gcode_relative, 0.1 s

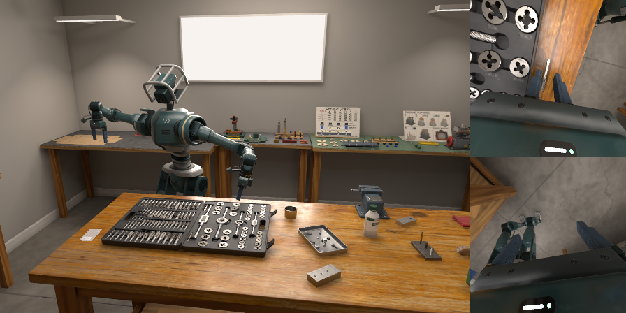R 301 -368 241, 0 1 -100, 0 -100 -1, 110. L 149 615 47, 12 -22 -97, -87 -49 1, 23. Base. Camera 1451 1570 756, -76 -58 -29, -60 80 -1

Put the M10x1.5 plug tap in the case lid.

T2 G91 G1 X0.6 Y-0.1 Z-4.1 A0.1 B0.1 C0.2 S22.6
